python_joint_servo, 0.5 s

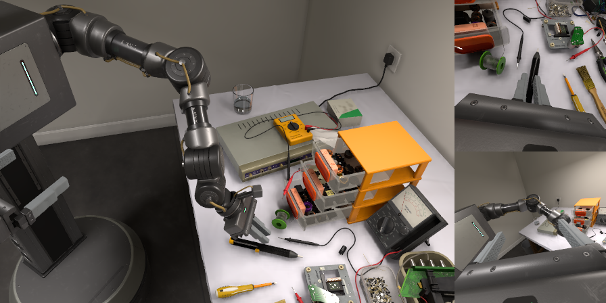R joints 58 44 -23 113 -57 36 -96, 467 -138 1205, -8 99 -7, 99 8 -7, 110. L joints 86 11 -122 67 -48 -33 -16, 743 199 804, 65 21 -73, 30 -95 0, 13. Torso joints 700. Camera 960 -313 1649, -39 60 -70, 84 54 -1
right.servo_j([1.017, 0.776, -0.397, 1.980, -0.988, 0.636, -1.667])
right.gripper.move(0.110)
left.servo_j([1.507, 0.192, -2.121, 1.162, -0.837, -0.580, -0.276])
left.gripper.move(0.013)
torso.move(0.700)

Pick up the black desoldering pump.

right.servo_j([1.014, 0.776, -0.398, 1.980, -0.988, 0.636, -1.671])
left.servo_j([1.568, 0.240, -2.058, 1.488, -1.083, -0.718, -0.007])
left.gripper.move(0.036)
torso.move(0.701)
